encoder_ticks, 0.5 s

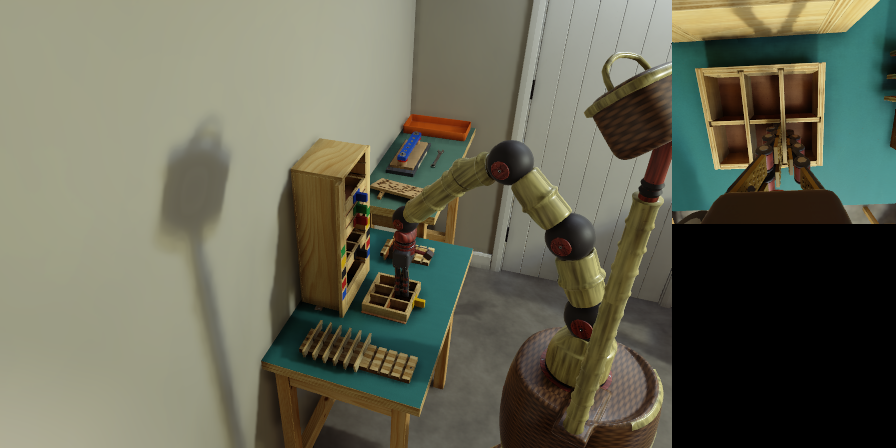R joints 3 25 16 99 0 40 -19, 602 -26 35, -1 0 -100, 28 -96 -1, 5. Torso joints 70. Base. Camera -131 1192 1268, 53 -64 -56, -78 -62 -3
2080,2334,2226,3177,2052,2506,1830,5,70,0,0,2048

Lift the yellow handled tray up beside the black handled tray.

2080,2334,2225,3177,2053,2507,1829,19,70,0,0,2048
